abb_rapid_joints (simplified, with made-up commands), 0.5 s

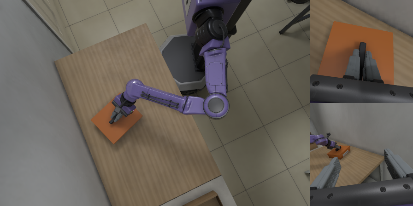R joints 140 78 35 125 21 -25 82, 498 -144 292, 45 89 -9, 89 -45 2, 94. L joints 111 90 53 118 15 74 63, 513 498 80, 56 43 -70, 61 -79 0, 13. Torso joints 707. Base. Camera 345 643 1118, -3 -18 -98, -99 12 0
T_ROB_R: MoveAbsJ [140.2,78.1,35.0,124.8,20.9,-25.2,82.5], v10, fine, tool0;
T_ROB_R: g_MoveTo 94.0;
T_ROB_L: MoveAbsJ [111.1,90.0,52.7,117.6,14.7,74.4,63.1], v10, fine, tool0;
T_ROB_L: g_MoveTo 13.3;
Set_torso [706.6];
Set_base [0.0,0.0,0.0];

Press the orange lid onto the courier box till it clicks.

T_ROB_R: MoveAbsJ [140.1,78.0,35.1,124.8,21.0,-25.1,82.4], v10, fine, tool0;
T_ROB_L: MoveAbsJ [110.2,89.1,51.7,116.8,14.0,72.9,65.4], v20, fine, tool0;
T_ROB_L: g_MoveTo 0.3;
Set_base [-0.1,0.0,0.0];
